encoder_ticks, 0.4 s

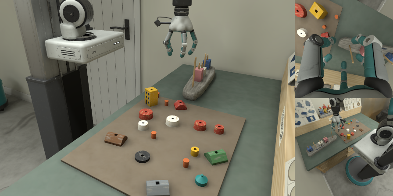R joints -19 12 120 0 47 -32, 475 146 1042, 1 1 -100, 64 77 1, 75, tips 0 -46 147, 43 -14 147, 27 37 146, -26 37 147, -43 -14 147. Torso joints 730. Base. Camera 741 -794 1292, -36 82 -44, 91 41 1
1831,2179,3417,2054,2588,1686,75,0,-46,147,43,-14,147,27,37,146,-26,37,147,-43,-14,147,730,0,0,2048

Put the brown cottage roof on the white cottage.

1975,2142,3502,2052,2546,1622,75,0,-46,147,43,-14,147,27,37,146,-26,37,147,-44,-14,147,730,0,0,2048
